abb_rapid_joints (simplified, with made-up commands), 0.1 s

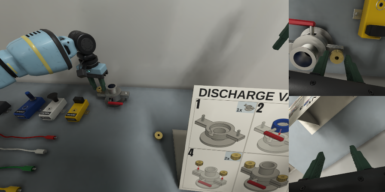R joints 156 47 -96 74 -72 115 -124, 537 -366 316, 0 0 -100, 44 90 0, 60. L joints 127 34 -93 72 95 -91 28, 631 247 77, 1 -1 -100, 16 99 -1, 37. Torso joints 335. Base. Camera 220 5 421, 73 4 -69, 6 -100 0
T_ROB_R: MoveAbsJ [156.4,47.1,-95.7,73.6,-72.3,115.0,-124.4], v10, fine, tool0;
T_ROB_R: g_MoveTo 59.8;
T_ROB_L: MoveAbsJ [127.3,34.0,-92.5,71.6,94.5,-91.0,28.5], v10, fine, tool0;
T_ROB_L: g_MoveTo 37.0;
Set_torso [335.2];
Set_base [0.0,0.0,0.0];

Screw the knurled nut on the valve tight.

T_ROB_R: MoveAbsJ [156.1,47.2,-95.8,73.8,-72.3,114.8,-124.3], v20, fine, tool0;
T_ROB_L: MoveAbsJ [127.5,33.8,-93.4,71.3,95.0,-90.6,53.9], v40, fine, tool0;
Set_torso [336.9];
